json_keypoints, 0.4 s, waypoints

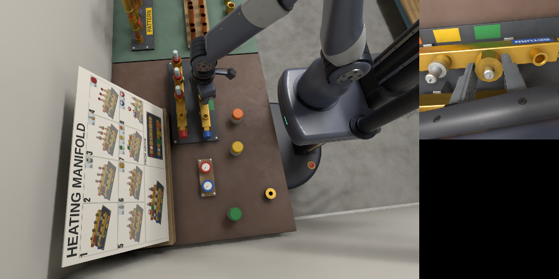R 461 -26 84, 0 0 -100, -20 98 0, 36. Base. Camera 507 369 801, -6 -31 -95, -99 12 3
{"arm": {"points": [461.4, -26.6, 204.5, 466.6, -53.7, 84.4, 455.3, 1.0, 84.5]}, "base": [0.0, 0.0, 0.000]}

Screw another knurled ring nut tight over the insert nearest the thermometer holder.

{"arm": {"points": [461.9, -26.4, 204.7, 468.4, -57.6, 84.6, 454.2, 5.1, 84.8]}, "base": [-0.2, 0.0, 0.000]}
